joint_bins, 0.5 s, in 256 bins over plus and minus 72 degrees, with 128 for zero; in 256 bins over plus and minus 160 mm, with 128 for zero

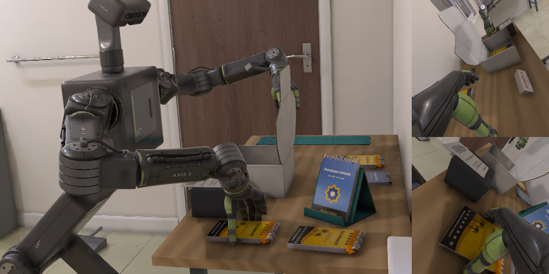R joints 71 67 -80 104 112 -62 -59, 412 -237 12, 0 0 -100, 6 100 0, 96, tips 15 -16 121, 21 110 122, 4 111 123, -12 111 119, -28 110 98. L joints 41 79 -25 82 123 -90 -68, 412 435 143, 5 -16 -99, -34 93 -17, 96, tips 15 18 120, 21 -111 121, 4 -112 122, -13 -112 118, -28 -110 98. Torso joints 326. Base. Camera 716 -1463 539, -28 93 -23, 96 27 -7

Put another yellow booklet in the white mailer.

128 128 128 128 128 128 128 218 130 148 131 128 125 129 128 122 129 128 128 128 128 128 128 128 128 128 128 128 128 128 255 128 128 128 128 128 128 128 128 128 128 128 128 128 128 128 128 128 128 128
